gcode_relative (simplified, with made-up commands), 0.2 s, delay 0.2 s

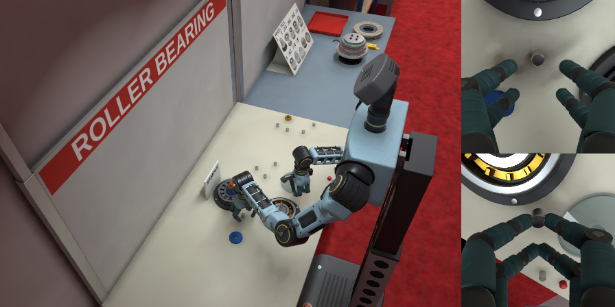R 285 -64 77, 0 -1 -100, 69 -73 0, 9, tips 18 -12 130, 19 13 130, -19 6 128, -19 -5 127. L 471 115 44, 0 0 -100, -72 -70 0, 43, tips 19 30 131, 19 -30 131, -19 -30 131, -19 30 131. Base. Camera 49 1047 1499, 31 -62 -72, -92 -40 -5

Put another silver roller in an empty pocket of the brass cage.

T1 G91 G1 X-3.2 Y24.7 Z-4.0 A0.0 B0.2 C-6.8 S0.0
T2 G91 G1 X-0.1 Y0.4 Z0.0 A0.0 B0.0 C0.0 S43.9
